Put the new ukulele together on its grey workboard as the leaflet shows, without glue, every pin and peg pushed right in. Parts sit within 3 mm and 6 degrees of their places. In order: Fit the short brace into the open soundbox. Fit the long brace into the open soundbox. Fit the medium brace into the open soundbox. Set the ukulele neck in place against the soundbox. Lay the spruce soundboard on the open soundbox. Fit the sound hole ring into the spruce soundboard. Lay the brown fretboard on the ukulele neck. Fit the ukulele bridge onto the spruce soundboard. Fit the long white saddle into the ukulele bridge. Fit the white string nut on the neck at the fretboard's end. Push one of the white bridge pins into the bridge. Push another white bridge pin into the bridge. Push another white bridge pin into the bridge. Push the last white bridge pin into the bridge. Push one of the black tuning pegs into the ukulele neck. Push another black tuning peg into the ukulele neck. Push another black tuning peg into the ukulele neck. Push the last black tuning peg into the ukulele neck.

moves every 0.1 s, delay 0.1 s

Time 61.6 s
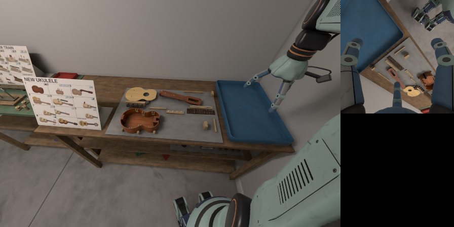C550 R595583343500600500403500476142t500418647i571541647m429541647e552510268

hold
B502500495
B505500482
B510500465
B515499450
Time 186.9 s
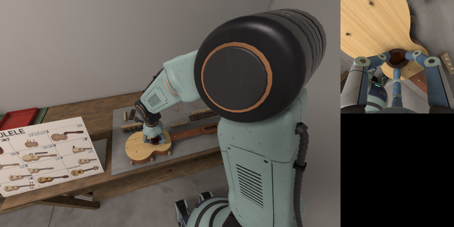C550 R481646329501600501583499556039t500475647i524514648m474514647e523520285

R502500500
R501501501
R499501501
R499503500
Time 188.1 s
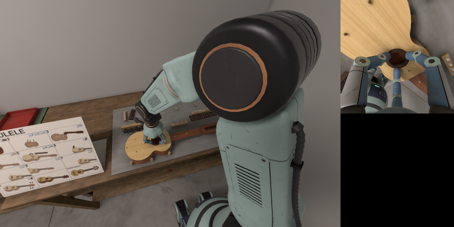C550 R481647329501600501583499556040t500475647i524514647m474514647e523521285

Rt500490499i506503499m496503499
Rt500490500i507504500m495504500
Rt500495500i504503500
Ri502501500m499501500
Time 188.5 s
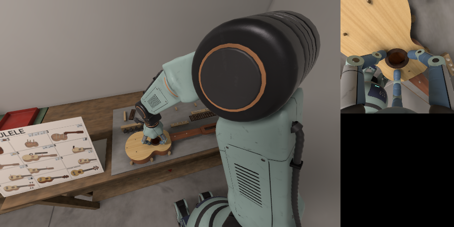C550 R481647329501600501583499556053t500465646i530517646m470517646e523521285

Rt500501500
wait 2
R500496500
R501491500
R507488505499498500500
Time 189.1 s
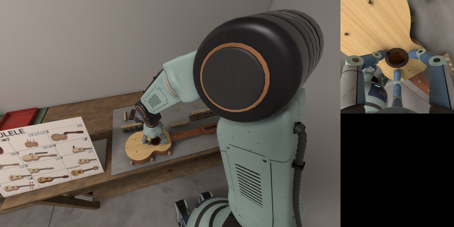C550 R481646329500600501583499556054t500465646i531517646m469518646e523520285

R517489515498496499500
R528495526496493497500
R537504534494491496500
R542510539492490496500
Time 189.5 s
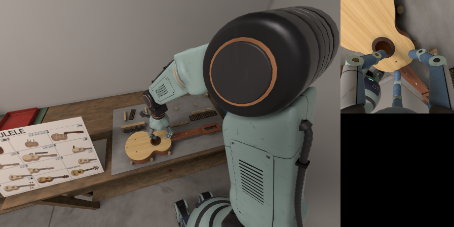C550 R490643337503600496578500562054t500465646i531517646m469518646e526520286

R543511540492490497500
R544510540493490497500
R544510540493490497500
R544511540492490497500
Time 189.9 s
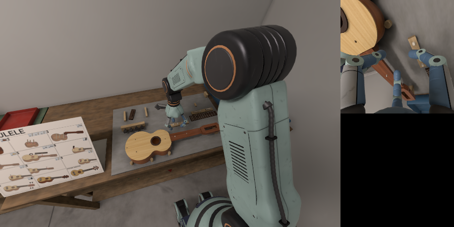C550 R512648356509598483567507574054t500465646i531517646m470518646e530530303

R544512541492490497500
R541511539493490497500
R537509534493491498500
R530507527495493498500
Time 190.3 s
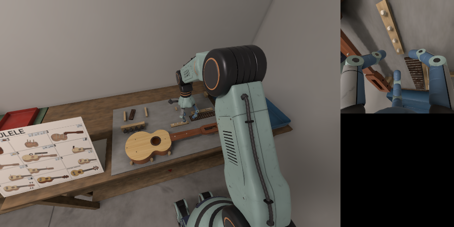C550 R529652371514595474557514581054t500465646i531517646m470518646e534540315

R520505518497496499500
R511503510498498499500
R504501504
hold
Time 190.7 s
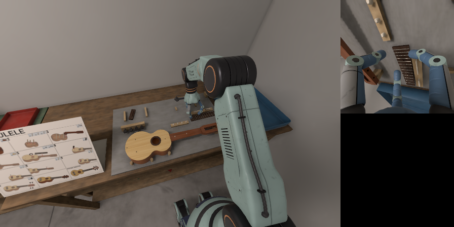C550 R537654377517594470552518583054t500465646i531517646m470518646e537549322

R500500500
hold
R500504500
R499510500
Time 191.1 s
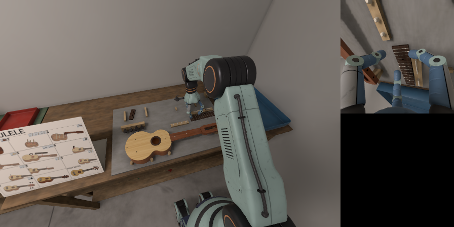C550 R537655378517594470552517583054t500465646i531517646m470518646e537550323

R499513500
R500511501
R501508499
R502504495
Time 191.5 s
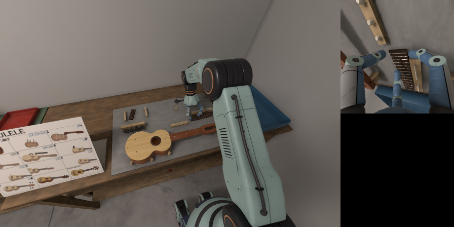C550 R537659377517594470552517583054t500465646i531517646m470518646e537552324

R504501490
R506500487
R507500484
R508500482
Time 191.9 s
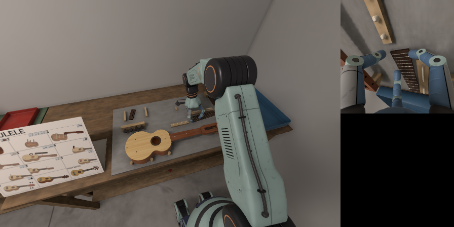C550 R539660373517594470552517584054t500465646i531518646m470518646e538549322

R508499482
R508500482i499500500
R508500483
R507500484
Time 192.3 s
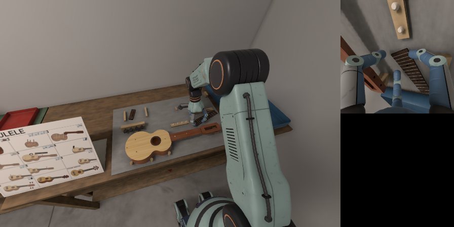C550 R542659365517594470552517584054t500465646i531518646m470518646e539543318

R505500489
hold
R499500501
hold
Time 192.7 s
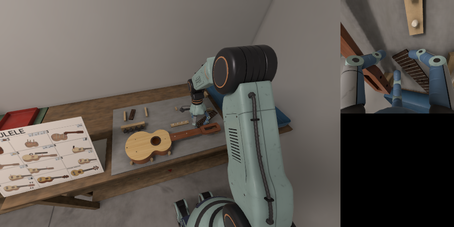C550 R544659361517594470552517583054t500465646i530518646m470518646e540541316

hold
hold
R501491500500499500500t500497500i503501500m498501500
R502480501501497501500
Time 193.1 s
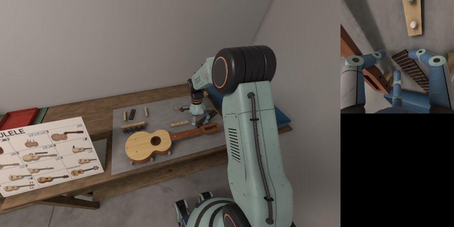C550 R544658362517594470552517584055t500465646i530518646m469518646e540540316

R506473505502487506500
R511473510502475511500
R515482515503465513500
R518493518505458514500
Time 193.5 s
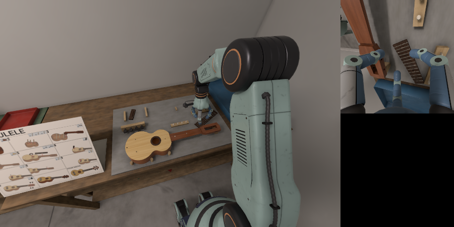C550 R548648366512597479518519597059t500462646i533519646m468519646e544533310

R519499520507455514500
R519502519508455512500
R517509517508460508500
R514517514508466506500
